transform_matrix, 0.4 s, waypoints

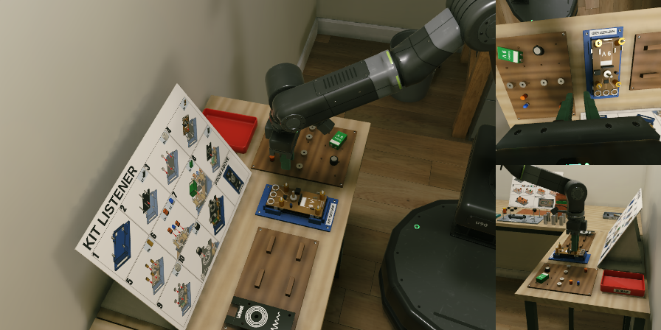R 289 -525 80, 0 0 -100, 99 11 0, 20. Camera 978 -239 995, -55 -31 -78, -41 91 -8
matrix: -0.106 0.994 0.002 0.289 0.994 0.106 0.004 -0.525 0.004 0.003 -1.000 0.080; gripper: 0.020

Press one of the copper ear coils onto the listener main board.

matrix: -0.105 0.994 0.000 0.243 0.994 0.105 0.000 -0.584 0.000 0.000 -1.000 0.053
